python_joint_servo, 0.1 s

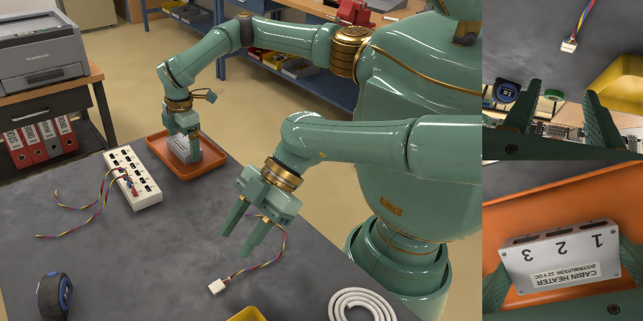R joints 97 77 -90 102 120 -102 57, 466 -441 881, 1 1 -100, -1 100 1, 104. L joints 124 0 -115 96 -139 83 -98, 575 -47 960, 68 1 -74, -1 100 0, 46. Torso joints 244. Camera 812 291 1455, -47 -64 -61, -81 59 0
right.servo_j([1.687, 1.344, -1.564, 1.785, 2.095, -1.788, 0.988])
right.gripper.move(0.104)
left.servo_j([2.156, 0.001, -1.999, 1.670, -2.421, 1.444, -1.717])
left.gripper.move(0.046)
torso.move(0.244)

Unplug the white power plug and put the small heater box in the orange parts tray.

right.servo_j([1.686, 1.343, -1.564, 1.784, 2.095, -1.788, 0.988])
right.gripper.move(0.110)
